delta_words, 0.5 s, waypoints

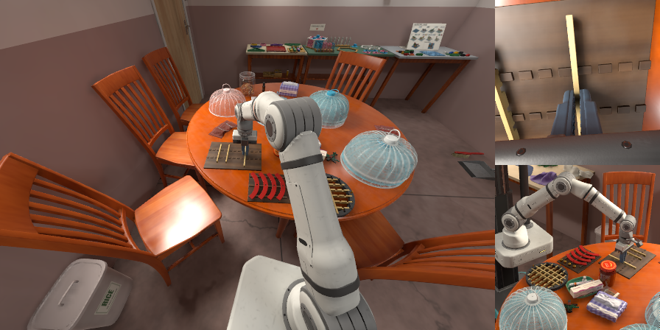R -11 568 621, 0 100 0, 100 0 -5, 6. Camera 597, 0 73 68, 100 0 0

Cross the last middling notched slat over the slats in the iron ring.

R right 6 up 25 near 6 tipaway 0 close 6
